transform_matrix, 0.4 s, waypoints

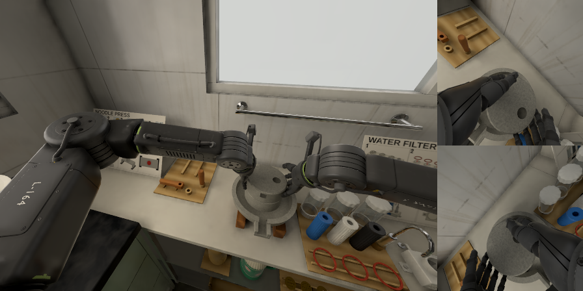R 477 -126 210, 42 79 -45, 32 -60 -73, 36, tips 50 78 70, 29 121 80, 4 132 81, -20 125 78, -40 98 76. L 480 -114 208, 12 -88 -47, -51 -45 73, 35, tips 58 -74 72, 28 -117 86, 5 -126 89, -18 -119 84, -40 -100 74. Base. Camera 143 6 546, 81 7 -58, 8 -100 0
right matrix: 0.848 0.325 0.419 0.477 -0.161 -0.596 0.787 -0.126 0.506 -0.734 -0.453 0.210; gripper: 0.036; thumb: 0.050 0.078 0.070; index: 0.029 0.121 0.080; middle: 0.004 0.132 0.081; ring: -0.020 0.125 0.078; little: -0.040 0.098 0.076
left matrix: 0.849 -0.515 0.118 0.480 -0.153 -0.455 -0.877 -0.114 0.505 0.727 -0.465 0.208; gripper: 0.035; thumb: 0.058 -0.074 0.072; index: 0.028 -0.117 0.086; middle: 0.005 -0.126 0.089; ring: -0.018 -0.119 0.084; little: -0.040 -0.100 0.074
base: 0.000 0.000 0.000

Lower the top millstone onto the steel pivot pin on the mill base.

right matrix: 0.845 0.352 0.403 0.477 -0.166 -0.544 0.823 -0.113 0.509 -0.762 -0.401 0.209; gripper: 0.021; thumb: 0.051 0.078 0.071; index: 0.027 0.114 0.088; middle: 0.005 0.114 0.099; ring: -0.018 0.109 0.094; little: -0.039 0.097 0.077
left matrix: 0.848 -0.523 0.092 0.475 -0.144 -0.393 -0.908 -0.128 0.511 0.756 -0.409 0.208; gripper: 0.019; thumb: 0.058 -0.074 0.073; index: 0.026 -0.115 0.087; middle: 0.002 -0.096 0.108; ring: -0.010 -0.091 0.103; little: -0.041 -0.100 0.074
